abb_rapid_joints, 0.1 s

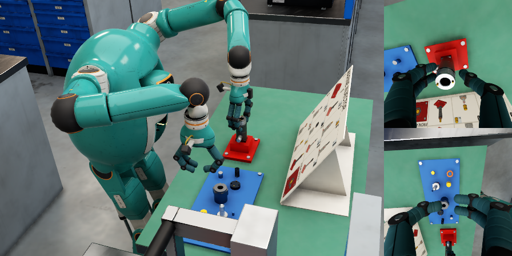R joints 101 90 -82 97 -73 94 29, 437 -399 1088, 0 -1 -100, -100 0 0, 20, tips 0 -19 129, 12 18 130, -12 18 130. L joints 116 31 -93 85 -69 74 149, 451 -38 1011, 3 -3 -100, 25 97 -3, 43, tips 0 30 146, 12 -29 147, -12 -30 147. Torso joints 483. Base. Camera 787 -1260 1849, -32 76 -56, 94 34 -7
T_ROB_R: MoveAbsJ [101.4,90.2,-82.1,97.0,-72.9,93.6,28.7], vmax, fine, tool0;
T_ROB_R: g_MoveTo 19.6;
T_ROB_R: Set_thumb [0.0,-18.7,129.2];
T_ROB_R: Set_index [11.5,18.0,130.4];
T_ROB_R: Set_middle [-11.5,18.0,130.4];
T_ROB_L: MoveAbsJ [115.5,31.2,-93.3,85.4,-69.0,73.8,148.8], vmax, fine, tool0;
T_ROB_L: g_MoveTo 42.6;
T_ROB_L: Set_thumb [0.0,30.0,145.8];
T_ROB_L: Set_index [11.5,-29.5,146.6];
T_ROB_L: Set_middle [-11.5,-29.8,147.1];
Set_torso [482.9];
Set_base [0.0,0.0,0.0];

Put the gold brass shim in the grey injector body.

T_ROB_R: g_MoveTo 20.0;
T_ROB_R: Set_thumb [0.0,-18.9,129.3];
T_ROB_R: Set_index [11.5,18.3,130.5];
T_ROB_R: Set_middle [-11.5,18.3,130.5];
T_ROB_L: MoveAbsJ [117.7,32.1,-91.7,84.6,-66.9,76.7,147.8], vmax, fine, tool0;
T_ROB_L: g_MoveTo 42.2;
T_ROB_L: Set_thumb [0.0,30.0,145.9];
T_ROB_L: Set_index [11.5,-29.6,146.6];
T_ROB_L: Set_middle [-11.5,-30.2,147.0];
Set_base [-0.1,-0.1,0.0];
